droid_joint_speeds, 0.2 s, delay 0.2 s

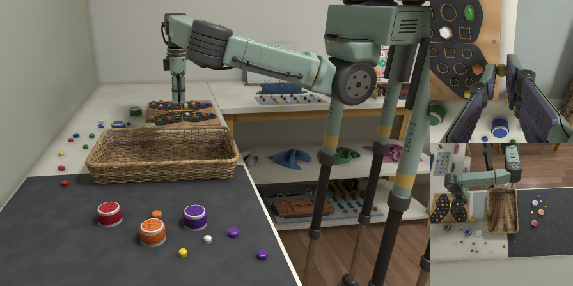R joints 10 105 88 91 75 92 93, 529 -453 114, 0 0 -100, 25 97 1, 13. Torso joints 610. Base. Camera 868 635 437, -37 -84 -40, -92 40 0

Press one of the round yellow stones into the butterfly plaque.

[0.65, -0.07, 0.15, -0.55, 0.09, 0.00, -0.03, 1.00, 0.000, 0.000, 0.000, 0.00]
